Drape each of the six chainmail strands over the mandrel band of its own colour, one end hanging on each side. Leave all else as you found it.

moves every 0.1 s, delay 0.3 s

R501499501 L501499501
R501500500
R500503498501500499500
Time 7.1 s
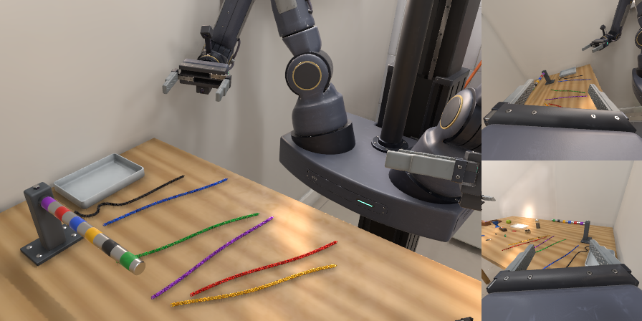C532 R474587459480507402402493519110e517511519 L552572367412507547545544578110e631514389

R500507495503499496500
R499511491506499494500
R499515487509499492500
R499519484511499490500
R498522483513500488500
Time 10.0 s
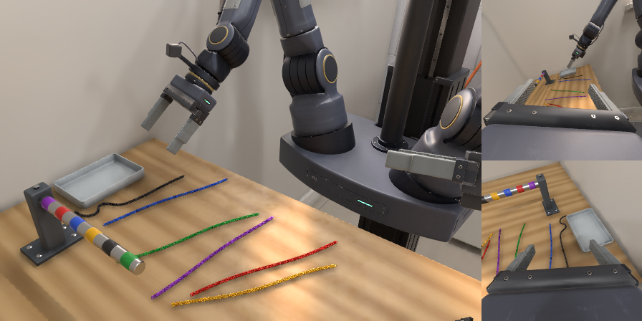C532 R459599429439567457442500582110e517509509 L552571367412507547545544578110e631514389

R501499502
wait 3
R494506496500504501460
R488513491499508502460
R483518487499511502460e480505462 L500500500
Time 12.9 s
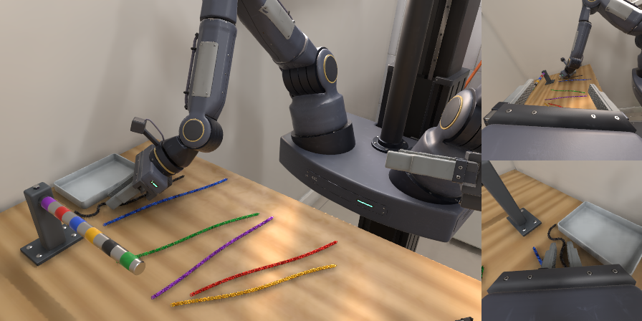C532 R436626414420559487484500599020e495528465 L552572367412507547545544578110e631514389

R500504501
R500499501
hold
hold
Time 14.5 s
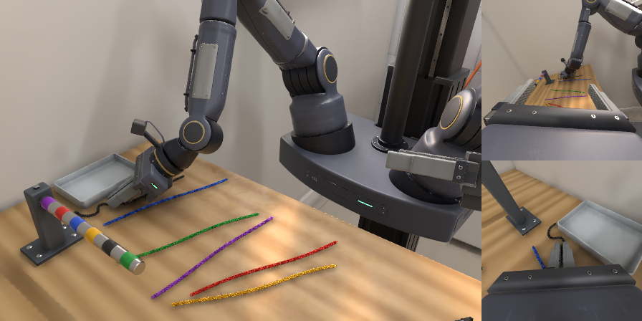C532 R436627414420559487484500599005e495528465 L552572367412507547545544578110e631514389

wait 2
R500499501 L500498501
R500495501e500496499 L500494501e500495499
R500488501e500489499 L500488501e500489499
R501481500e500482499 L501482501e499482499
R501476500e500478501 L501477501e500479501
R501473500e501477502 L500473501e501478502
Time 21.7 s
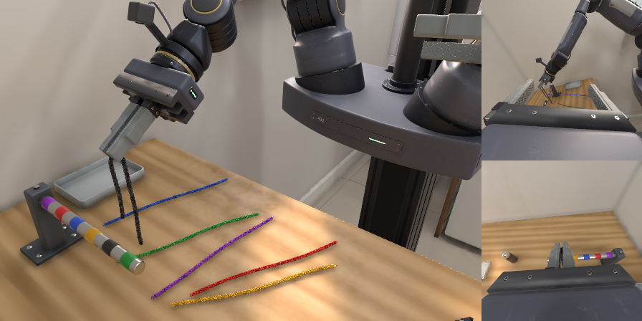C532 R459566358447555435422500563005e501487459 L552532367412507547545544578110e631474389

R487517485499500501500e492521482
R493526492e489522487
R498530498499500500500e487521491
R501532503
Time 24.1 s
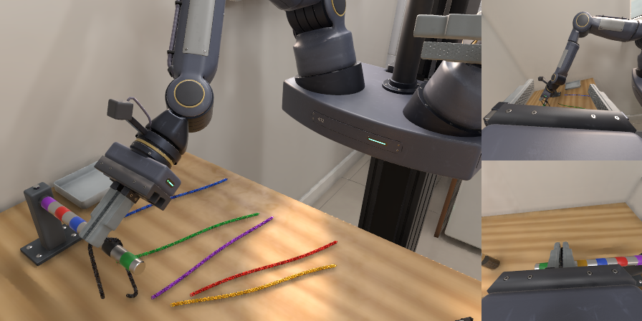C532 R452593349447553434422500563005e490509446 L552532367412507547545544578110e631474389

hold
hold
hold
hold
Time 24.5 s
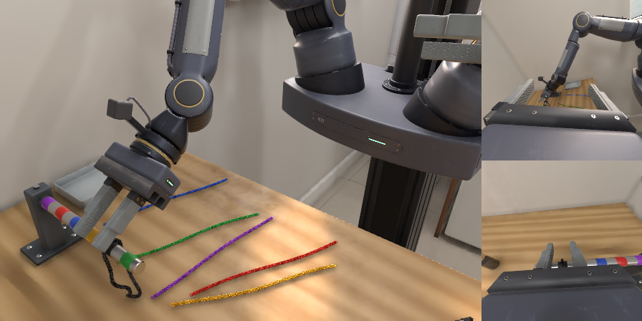C532 R452593349447553434422500563033e490509446 L552532367412507547545544578110e631474389

hold
R505491514500501500500
R510484529501502499500
R509485546501506499500
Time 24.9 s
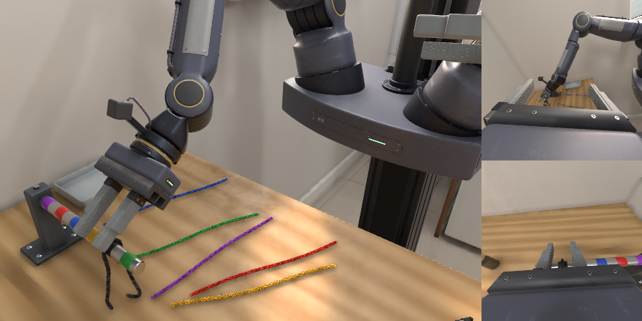C532 R452593349447553434422500563033e490509446 L552532367412507547545544578110e631474389

R505494556502510499500e502475524
R503507559502510498500e498483521
R503518556502508498500
R503528555502506498500
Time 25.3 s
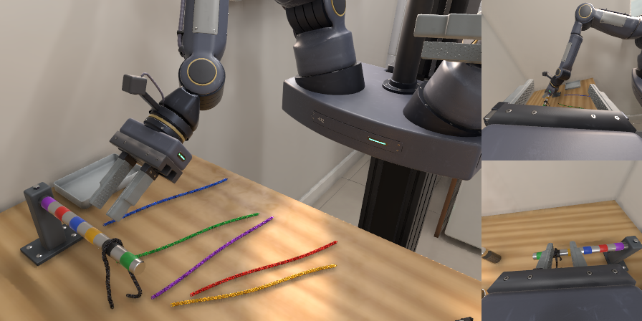C532 R455588365443555439427500569033e490499455 L552532367412507547545544578110e631474389

R504531554501504499500
R505531551501503499500
R506533552501503499500
R505532551501503499500
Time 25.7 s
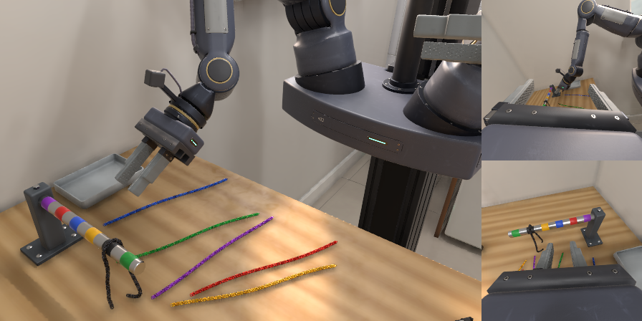C532 R456596385439558445433500574033e487498461 L552532367412507547545544578110e631474389

R505531549501503499500
R504526542501502499500
R504520532501502499500
R502511518501501499500
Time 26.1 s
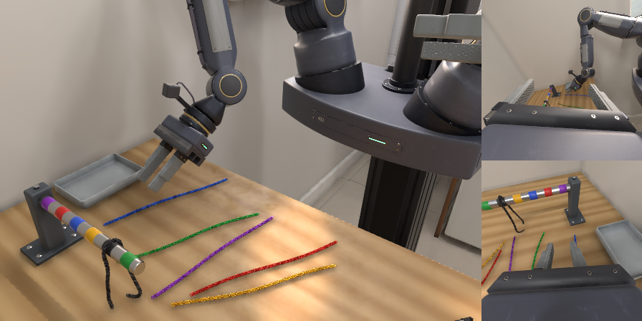C532 R458611408438559449436500577033e477507468 L552532367412507547545544578110e631474389

R501504507
hold
hold
hold
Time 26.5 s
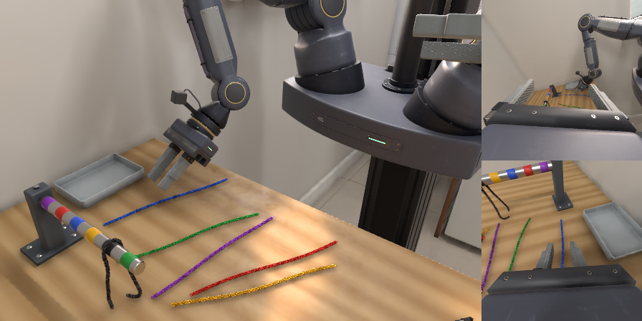C532 R459617416438560450438500578033e473511471 L552532367412507547545544578110e631474389

hold
R500499500
hold
R501499500
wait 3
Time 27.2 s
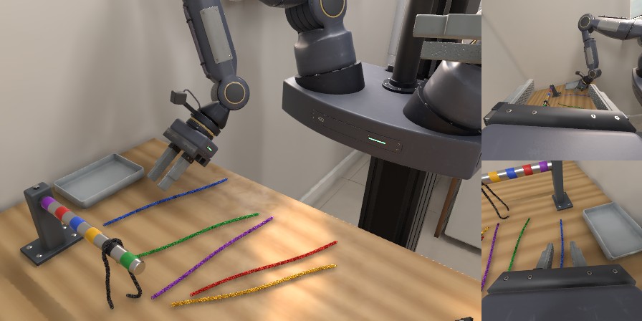C532 R459617416438561450438500578033e473511471 L552532367412507547545544578110e631474389

R497507498e499506495
R493515495e497514491
R491519492
R491518492
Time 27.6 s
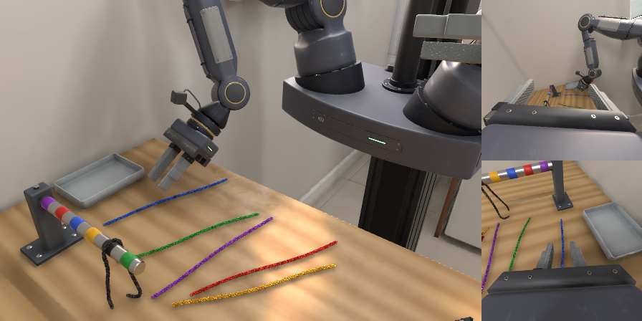C532 R459617416438561450438500578033e473511471 L552532367412507547545544578110e631474389

R492515495
R494511497
hold
R500501500
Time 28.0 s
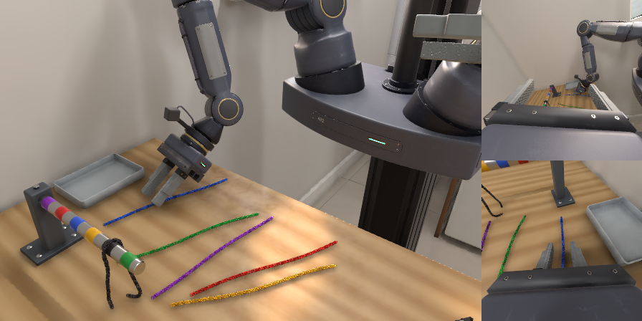C532 R455625413438561450438500578033e471519467 L552532367412507547545544578110e631474389

hold
hold
R500500500500500500468
hold
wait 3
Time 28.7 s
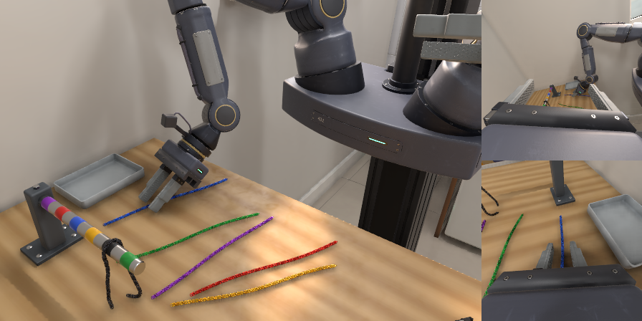C532 R454627412438561450438500578032e471520467 L552532367412507547545544578110e631474389

hold
hold
hold
R500493501500499500500
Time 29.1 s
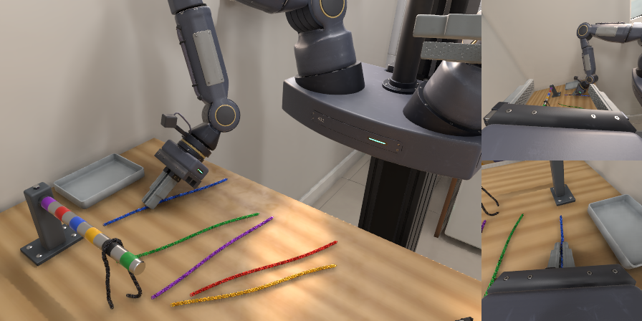C532 R454627412438561450438500578004e471520467 L552532367412507547545544578110e631474389

R500481501500498500500
R500466499500496500500
R501454497500494500500e516457518
R500448494499493500500e521453521
R498446490499493501500e524454521
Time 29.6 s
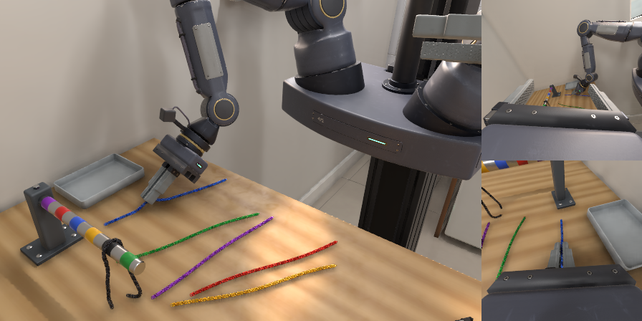C532 R454620412439561449435500576004e472513470 L552532367412507547545544578110e631474389

R497448485499493501500e526460518
R495450479499494501500e526466513
R494454473499495501500
R493456467499496501500
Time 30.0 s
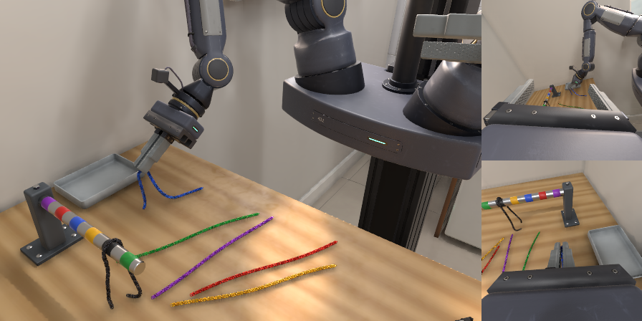C532 R453599408444560442428500569004e482495478 L552532367412507547545544578110e631474389

R492459462499496501500
R491464459498497501500
R491470459498498501500
R491474459498499502500
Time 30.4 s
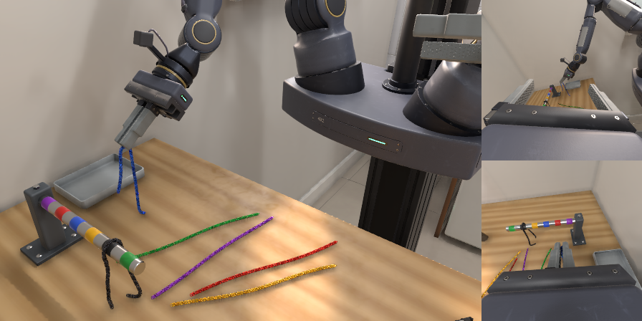C532 R451583396447559439424500565004e490487480 L552532367412507547545544578110e631474389

R492477464
R495483473499499501500
R497489484
R498495494
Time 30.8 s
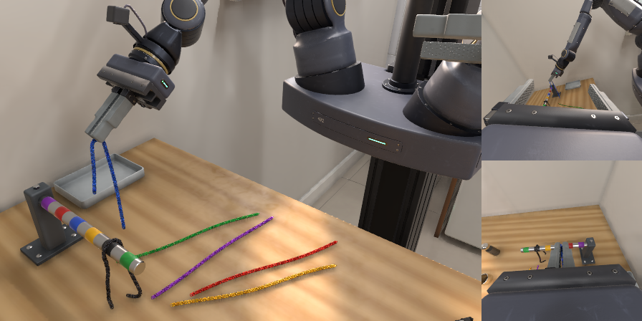C532 R447571379448556436422500563004e497484472 L552532367412507547545544578110e631474389

hold
hold
hold
hold
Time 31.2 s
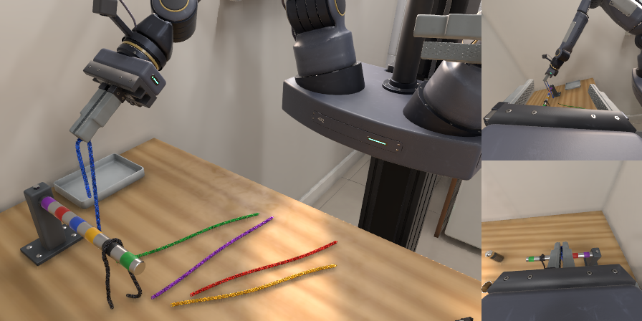C532 R446567373448556435422500562004e501484466 L552532367412507547545544578110e631474389

hold
R500500503
hold
hold
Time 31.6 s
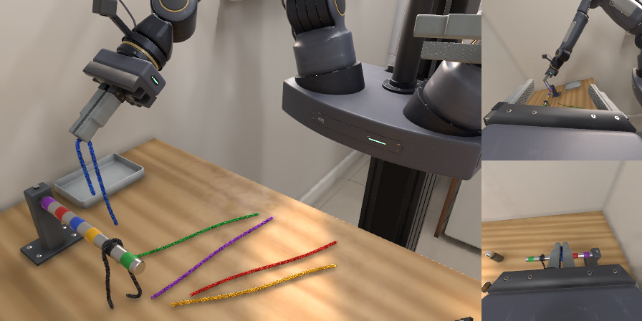C532 R446567373448556435422500563004e501484466 L552532367412507547545544578110e631474389

hold
hold
hold
hold
